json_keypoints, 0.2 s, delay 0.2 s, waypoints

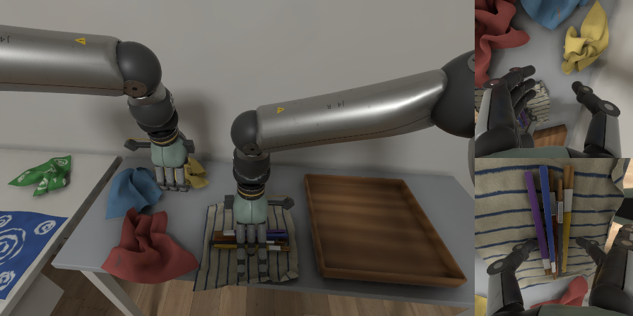R 452 5 23, -13 -2 -99, -99 -10 13, 66, tips 0 -39 144, 23 101 131, 0 44 146, -23 101 131. L 551 191 133, 26 1 -96, 96 -2 26, 60, tips 0 40 145, 23 -38 147, 0 -38 147, -23 -38 147. Base. Camera 137 8 552, 75 7 -65, 9 -100 0
{"right": {"points": [467.7, 7.8, 141.6, 494.2, 9.6, 17.0, 409.8, 1.2, 28.3], "thumb": [0.0, -39.4, 144.3], "index": [23.0, 100.6, 131.1], "middle": [0.0, 43.9, 146.4], "ring": [-23.0, 100.9, 130.8]}, "left": {"points": [519.9, 190.3, 248.6, 589.8, 190.4, 143.3, 512.9, 191.7, 122.4], "thumb": [0.0, 39.5, 144.9], "index": [23.0, -37.7, 146.7], "middle": [0.0, -37.9, 146.6], "ring": [-23.0, -37.8, 147.1]}, "base": [0.0, 0.0, 0.000]}

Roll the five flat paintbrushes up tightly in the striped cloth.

{"right": {"points": [469.3, 7.2, 137.4, 497.5, 9.0, 12.1, 407.5, 0.6, 25.0], "thumb": [0.0, -44.7, 143.6], "index": [23.0, 103.0, 128.8], "middle": [0.0, 43.7, 146.5], "ring": [-23.0, 103.1, 128.6]}, "left": {"points": [521.1, 190.2, 248.8, 590.8, 190.2, 143.2, 513.5, 191.5, 122.5], "thumb": [0.0, 39.9, 145.0], "index": [23.0, -37.4, 146.7], "middle": [0.0, -38.3, 146.6], "ring": [-23.0, -38.2, 147.1]}, "base": [0.2, 0.0, 0.000]}
